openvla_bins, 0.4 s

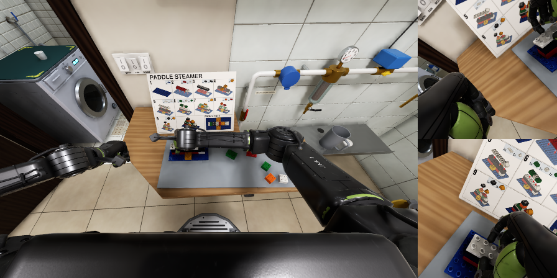R -149 36 656, -26 61 75, -12 -79 60, 15, tips 18 26 107, 17 67 110, 6 45 62, -10 43 56, -22 41 51. L -332 85 565, -2 58 82, -1 82 -58, 0, tips 21 -44 81, 17 -48 125, 6 -43 74, -10 -40 66, -22 -39 60. Base. Head 0 54. Camera 609, 0 -59 -81

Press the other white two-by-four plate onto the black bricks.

129 129 128 128 130 131 0 128 128 128 128 128 128 128 128 128 128 128 128 128 128 128 128 128 128 128 128 128 0 128 128 128 128 128 128 128 128 128 128 128 128 128 128 128 128 128 128 128 128
